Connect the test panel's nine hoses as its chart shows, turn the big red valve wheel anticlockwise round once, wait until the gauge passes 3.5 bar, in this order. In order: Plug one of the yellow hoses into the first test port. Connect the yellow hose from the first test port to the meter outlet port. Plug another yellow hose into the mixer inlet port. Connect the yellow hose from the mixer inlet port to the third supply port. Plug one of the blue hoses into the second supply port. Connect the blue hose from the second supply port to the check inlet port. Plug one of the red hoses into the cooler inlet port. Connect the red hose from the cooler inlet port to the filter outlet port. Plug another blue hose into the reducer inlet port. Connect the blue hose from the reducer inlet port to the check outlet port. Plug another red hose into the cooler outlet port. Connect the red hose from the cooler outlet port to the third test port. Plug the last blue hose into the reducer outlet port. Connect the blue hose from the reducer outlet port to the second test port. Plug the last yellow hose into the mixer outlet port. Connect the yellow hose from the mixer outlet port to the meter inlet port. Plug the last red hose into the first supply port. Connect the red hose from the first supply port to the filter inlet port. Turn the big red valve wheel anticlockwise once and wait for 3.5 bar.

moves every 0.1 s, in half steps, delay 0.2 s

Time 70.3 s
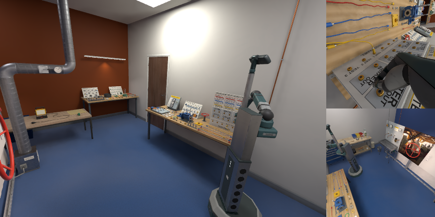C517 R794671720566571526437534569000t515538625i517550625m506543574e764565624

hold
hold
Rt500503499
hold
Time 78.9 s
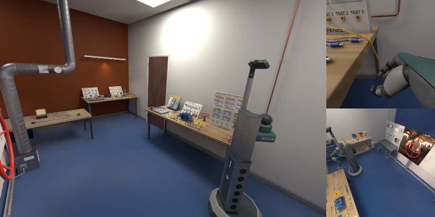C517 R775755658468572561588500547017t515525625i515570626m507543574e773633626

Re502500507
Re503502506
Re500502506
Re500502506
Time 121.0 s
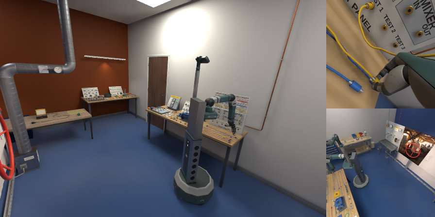C517 R771726697514597480578501562004t515533625i516558626m507545563e726588682

R407482444t502520494i503482493
R403472468499500501500t502521493i503480492
R410460510499490501500t503522492i503479491
R426450548496478501500
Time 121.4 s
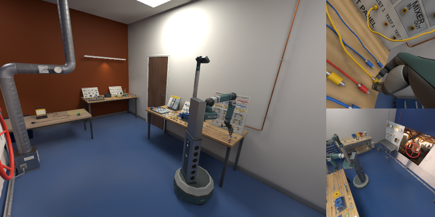C517 R752722684513597479582501558003t515533625i517558626m507545563e727582677

R452442567489464503500
R480438570483458503500
R508438561477456503500
R529440550472454503500
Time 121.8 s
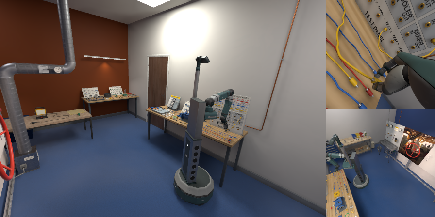C517 R738709695518595475566507575001t512535624i522557626m507545563e718567686

R539440546472454503500t507520493i497479491
R539442546472454503500
R538440545472454503500t508519494i497481492
R539440543475454503500t508517494i495483492
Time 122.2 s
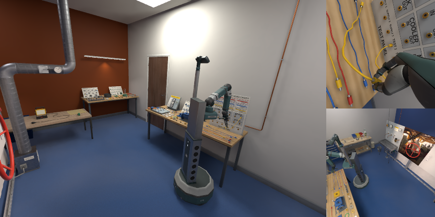C517 R746696705527589464536526590000t512535624i524556626m507545563e709554688

R540444542475454503500t509515495i494484493
R540450542475452503500t509513496i495486494
R540458542476452505500t506511497i499488496
R540464539477452506500t502514496i502487496
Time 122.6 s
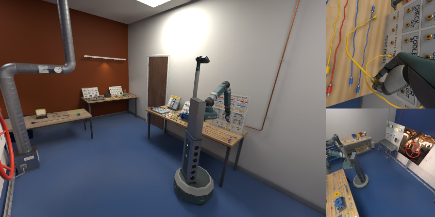C517 R754684712538583459507542591002t516534625i517558626m507545563e704548688

R540470539479452505500t499516495i502486495
R542470540480452506500t499518494i503483493
R540466539480452506500t499519493i504481492
R540470536483454506500t499521492i504479491
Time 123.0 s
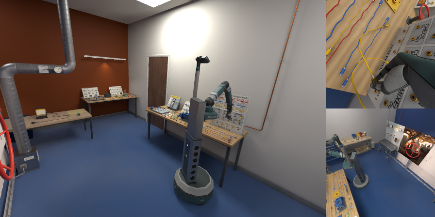C517 R763676722550577461473556578003t519534625i516558626m507545563e703548690

R532508528487464504500
R520552517492478503500
R514580511496490501500i499478490
R514588511
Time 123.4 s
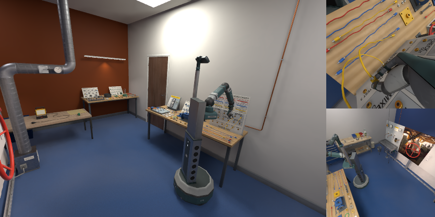C517 R771675729558576469449563559002t516534625i521558626m507545563e705554694

R520570519
R527544526501500499500t507520493
R526524525
R517512517t509517494i496481491
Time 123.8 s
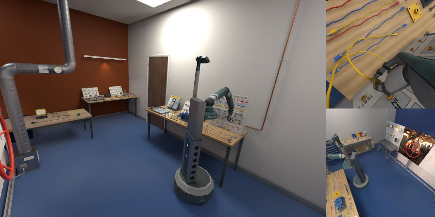C517 R776692733558576470447563557000t512536624i524556626m507545563e712571699

R509504508t509515495i495483492
R503500503501498499500t507509498i494489496
Ri496489496m500501500
Rt503511497i501490497
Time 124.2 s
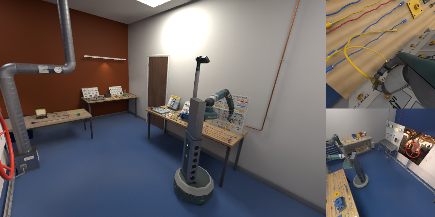C517 R778694736558576470447563557002t515534624i519558626m507545563e713575700

Rt500512496
hold
hold
hold
